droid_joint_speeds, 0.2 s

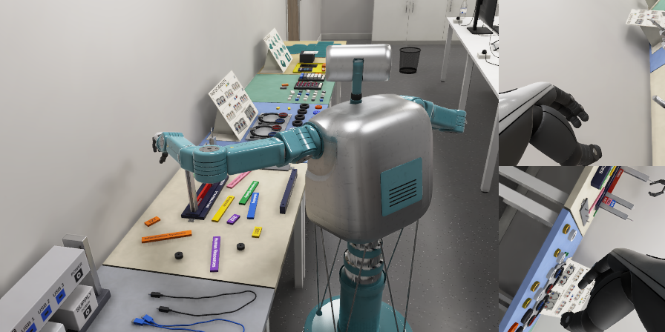R joints 0 68 -8 101 -38 15 20, 549 -413 132, 93 -17 -32, 17 98 -1, 27, tips 15 17 124, 15 76 125, 7 44 74. L joints 52 99 -49 101 80 -17 5, 535 544 281, 49 13 -86, -87 15 -47, 39, tips 15 -20 124, 21 -73 125, 4 -74 125. Torso joints 265. Base. Camera -947 973 1005, 78 -42 -47, -51 -86 -6

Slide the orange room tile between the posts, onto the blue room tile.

[0.00, 0.00, 0.00, 0.00, 0.00, 0.00, 0.00, 0.72, 0.000, 0.000, 0.000, 0.000, 0.000, 0.000, 0.000, 0.000, 0.000, -0.04, -0.37, 0.23, -0.44, -0.02, -0.81, 0.03, 0.59, 0.000, 0.000, 0.000, 0.000, 0.000, 0.000, 0.000, 0.000, 0.000, 0.000, 0.000, 0.000, 0.00]
